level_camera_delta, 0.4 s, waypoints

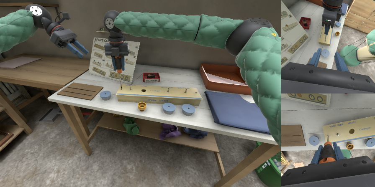R -114 248 577, 1 100 0, 100 -1 -4, 33. L -283 168 569, 70 71 -6, -9 0 -100, 44. Base. Camera 440, 0 59 81, 100 0 0

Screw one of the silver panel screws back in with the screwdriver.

R498507500501446501467 L501500500500500501500 B500500500
